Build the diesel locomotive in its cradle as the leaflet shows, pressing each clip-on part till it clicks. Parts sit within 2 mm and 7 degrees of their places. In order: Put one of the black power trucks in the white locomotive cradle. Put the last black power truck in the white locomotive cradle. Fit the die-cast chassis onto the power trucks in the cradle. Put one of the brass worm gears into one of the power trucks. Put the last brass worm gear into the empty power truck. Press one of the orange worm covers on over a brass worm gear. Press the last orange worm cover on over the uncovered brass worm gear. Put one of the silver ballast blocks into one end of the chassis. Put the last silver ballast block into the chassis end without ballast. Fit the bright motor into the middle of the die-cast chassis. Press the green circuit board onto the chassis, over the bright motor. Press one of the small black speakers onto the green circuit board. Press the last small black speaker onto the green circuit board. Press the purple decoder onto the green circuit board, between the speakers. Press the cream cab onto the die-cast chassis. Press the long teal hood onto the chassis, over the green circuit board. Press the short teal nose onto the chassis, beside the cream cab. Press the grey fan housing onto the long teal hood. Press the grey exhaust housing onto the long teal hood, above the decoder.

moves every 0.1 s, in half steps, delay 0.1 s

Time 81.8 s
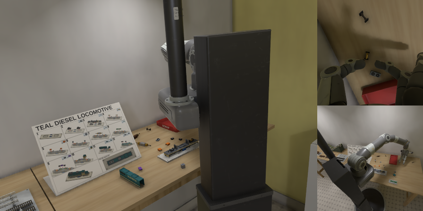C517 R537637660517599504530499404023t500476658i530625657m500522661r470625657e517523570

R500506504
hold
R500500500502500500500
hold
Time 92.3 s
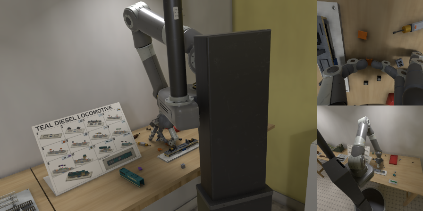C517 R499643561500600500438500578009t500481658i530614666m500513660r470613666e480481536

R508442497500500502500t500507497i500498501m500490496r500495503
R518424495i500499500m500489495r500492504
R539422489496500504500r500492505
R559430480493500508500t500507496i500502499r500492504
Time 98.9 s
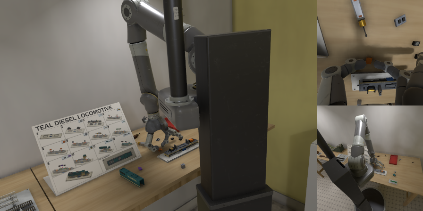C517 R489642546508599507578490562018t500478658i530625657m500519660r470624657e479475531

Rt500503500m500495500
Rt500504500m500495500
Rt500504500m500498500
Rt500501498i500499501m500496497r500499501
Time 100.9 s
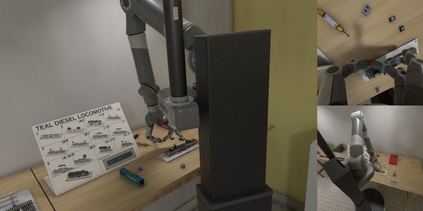C517 R494631544515599506598484509008t500481658i530596675m500513660r470597676e480466522

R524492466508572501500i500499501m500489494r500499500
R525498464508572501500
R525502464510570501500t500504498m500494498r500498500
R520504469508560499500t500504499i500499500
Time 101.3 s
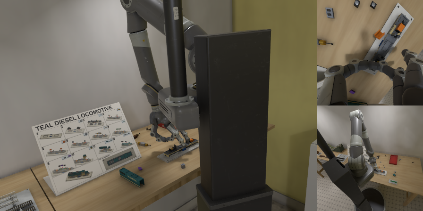C517 R500629536516599503588487454000t500486656i530595676m500506656r470596676e481464521

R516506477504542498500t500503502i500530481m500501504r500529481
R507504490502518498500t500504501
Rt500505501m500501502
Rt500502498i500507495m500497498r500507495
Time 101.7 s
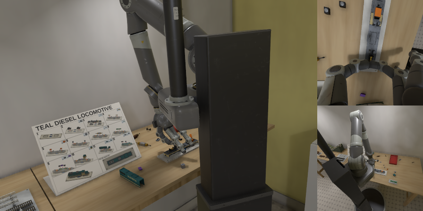C517 R503630531518598502568489427000t500487658i530617663m500507660r470617663e480465521

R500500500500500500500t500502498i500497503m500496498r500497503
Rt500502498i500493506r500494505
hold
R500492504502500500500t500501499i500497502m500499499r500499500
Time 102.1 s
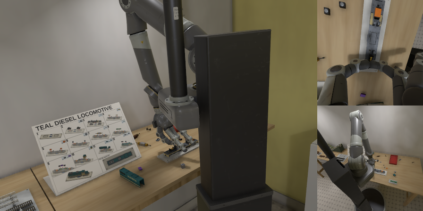C517 R503630531518598502568489427000t500487658i530621661m500507660r470620661e480465520

R501480512504500498500t500494500i500503498m500507500r500503497
R502466528506500496500t500488499i500507494m500515500r500504496
R503454548513498493500t500488500i500507494m500515501r500505496
R504442566519498491500
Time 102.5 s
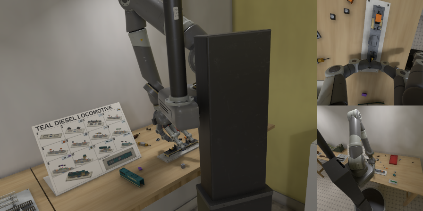C517 R503626535519598505567490427007t500483658i530621660m500513660r470614666e480461515

R503434576521498489500t500496500m500505500r500507495
R503434578521498487500r500505496
R503440574521498487500r500505496
R502450562519498489500r500506495
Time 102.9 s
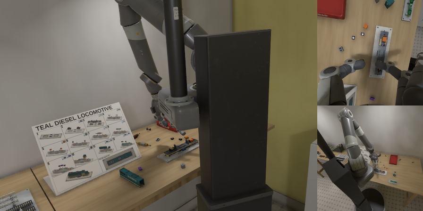C517 R504612551526595519568496427025t500475658i530625657m500523660r470619662e475458497

R501464544515498493500
R502478528510500495500
hold
hold
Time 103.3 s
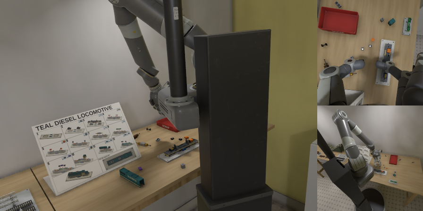C517 R504604561530591528569500427026t500474658i530625657m500524660r470623658e472459488

R500500500
hold
R502496502500496500500t500505500m500493500
R506488504496488502500m500490500
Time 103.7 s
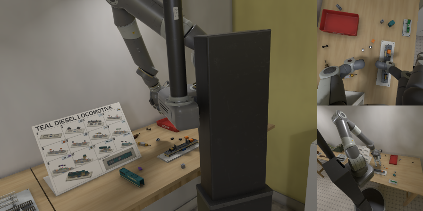C517 R505603562531591529568500427026t500474658i530625657m500524660r470623658e471460487

R516486507494480504500t500505500m500495500
R525494514490470505500m500495500e556458556
R529500518488464505500t500503500e569460575
R527506518488464505500t500503500e573466581
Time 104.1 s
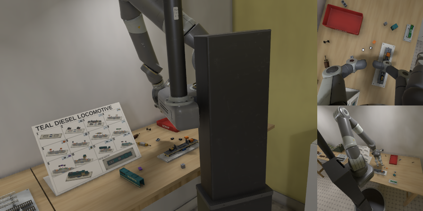C517 R507602563524593529579498438013t500479658i530625657m500516660r470623658e479453494

R525512518488468503500t500504500e569476577
R525514516488470503500t500501499i500499501m500497499r500501499e567484575
R525514516488468503500t500502500i500499500m500499500
R527518518488468501500t500501499i500499501m500498499
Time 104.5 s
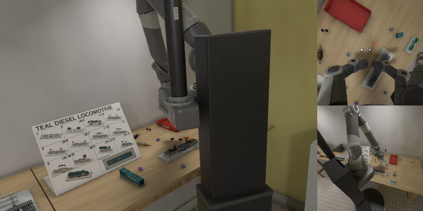C517 R513604567515596525592495461007t500482658i530625657m500513660r470623658e493448511

R527524518488466501500t500502500i500501499m500501500r500502498
R527528518488466501500
R529530518486466499500
R533542522484460497500r500503497e544530567
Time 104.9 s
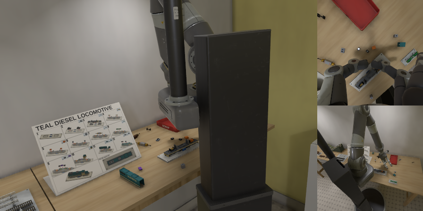C517 R519609571510598519599493487006t500484658i530625657m500513660r470622659e507448526

R538566527480448495500e540554585
R542584529480442493500e534572593
R534586524484450493500
R523576516490464495500
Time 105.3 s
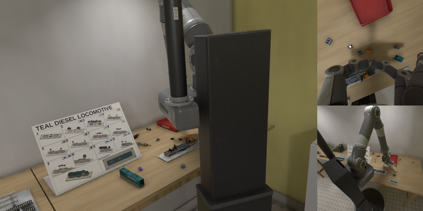C517 R527623576509599509596489525006t500484658i530625657m500513660r470622659e514460543

R512556507494480496500
R504534502498492498500
R502514500
hold
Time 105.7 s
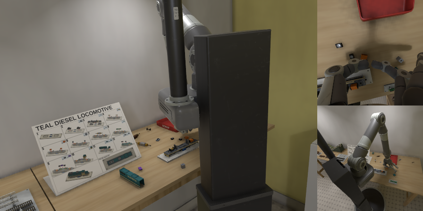C517 R530636579511599505589488543006t500484658i530625657m500513660r470622659e515472553

hold
hold
hold
R500510500
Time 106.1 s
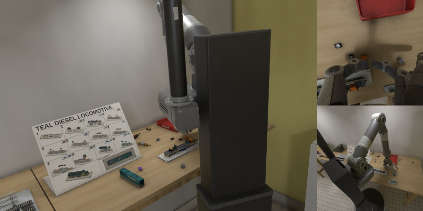C517 R530637578511599505589488543006t500484658i530625657m500513660r470622659e515472553

R500518500
R500520500
R500518500
R500514500
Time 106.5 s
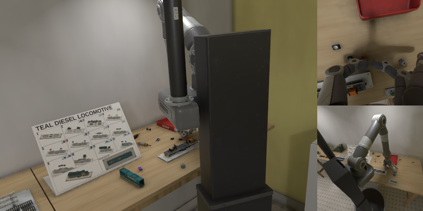C517 R530640578511599505589488543006t500484658i530625657m500513660r470622659e515475555

R500510500
R500508500
hold
hold
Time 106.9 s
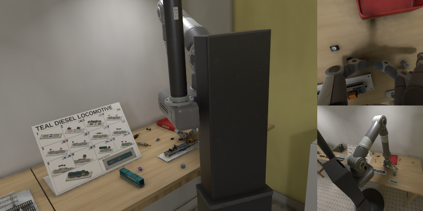C517 R530642578511599505589488543005t500485657i530625657m500513660r470622659e515477556

R506502500t500499501
R510502499
R516502499
R524502498
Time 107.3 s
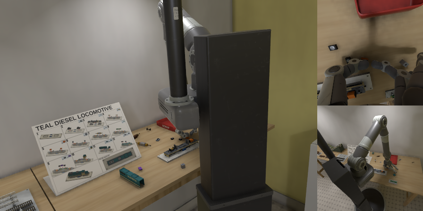C517 R531642578511599505589488543005t500485657i530625657m500513660r470622659e516477557

R530502498
R534502496
R536502496
R534502496t500499502
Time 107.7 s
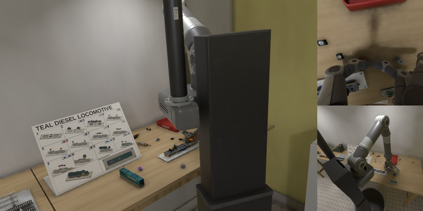C517 R538642578511599505590488543005t500485657i530625657m500513660r470622659e521476558

R530502496t500498502
R528502496
R522504498
R514504499
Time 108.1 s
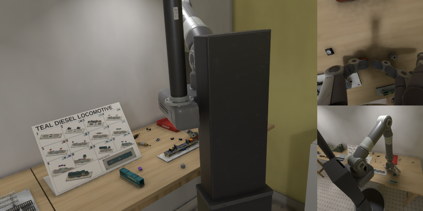C517 R544642578511599505590488543006t500484658i530625657m500513660r470622659e527476559

R506500498
R504498498
R502494498
R500490500
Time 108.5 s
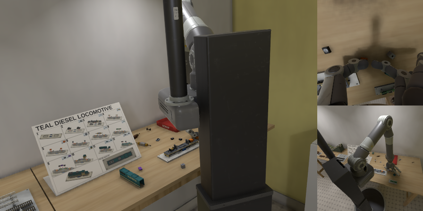C517 R545642577511599505590488543006t500484659i530625657m500513660r470622659e529476559

Rt500500499
R500498500t500501499
hold
hold
R500488500500496500500t500492499m500509500
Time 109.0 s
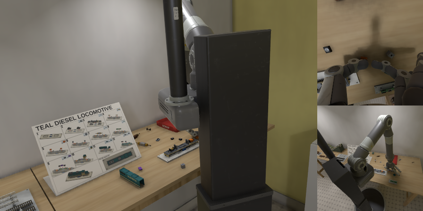C517 R545641577511599505589488543006t500484658i530625657m500513660r470622659e528475559

R498476498502488502500t500490499m500510500
R498476498504476506500t500492500
R498484498505462508500
R496492496507446513500
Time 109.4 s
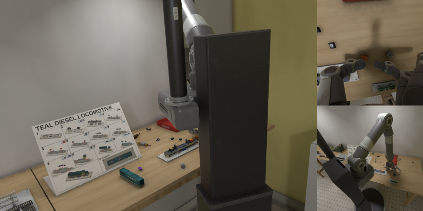C517 R545637577508599508585489551023t500476657i530625657m500522660r470622659e532471557

R494494498507436517500m500501500
R494496498505436518500t500499500
R494500498503436518500
R494502498501438518500
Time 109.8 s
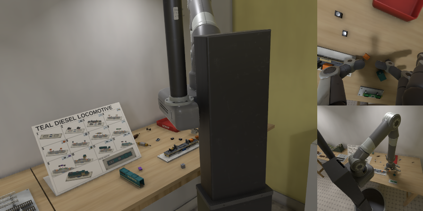C517 R543635577493599513555493583026t500474658i530625657m500523660r470622659e552469556

R494504500499442518500
R496506500497446516500
R498508500497450514500
R498514500497460512500
